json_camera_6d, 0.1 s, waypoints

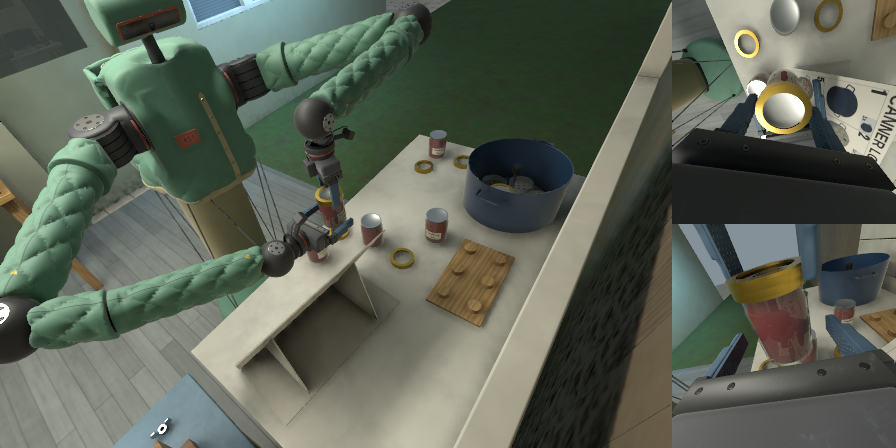R -11 -24 930, 63 -51 58, 77 36 -52, 109. L -17 -80 881, 15 70 69, 42 59 -69, 71. Base. Camera 1621, -14 -70 -70
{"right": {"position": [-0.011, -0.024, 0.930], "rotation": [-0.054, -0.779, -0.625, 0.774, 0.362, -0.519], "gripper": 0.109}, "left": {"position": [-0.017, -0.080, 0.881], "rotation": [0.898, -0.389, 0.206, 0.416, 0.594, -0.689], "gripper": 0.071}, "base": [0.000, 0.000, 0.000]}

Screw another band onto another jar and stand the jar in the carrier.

{"right": {"position": [-0.005, -0.030, 0.935], "rotation": [-0.054, -0.779, -0.624, 0.776, 0.361, -0.517], "gripper": 0.097}, "left": {"position": [-0.017, -0.081, 0.880], "rotation": [0.905, -0.378, 0.193, 0.399, 0.603, -0.691], "gripper": 0.061}, "base": [0.000, 0.000, 0.001]}
